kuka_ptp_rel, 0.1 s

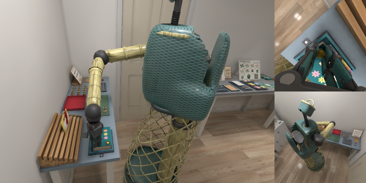R joints 79 -20 67 94 -103 -72 -126, 349 405 879, 0 0 -100, 90 -43 0, 18. Torso joints 825. Base. Camera -16 912 1596, 23 -84 -50, -95 -30 8

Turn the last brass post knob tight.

PTP_REL {A1 -0.79, A2 0.32, A3 0.58, A4 0.02, A5 -0.72, A6 -0.86, A7 10.60}
GRIP(0.0)
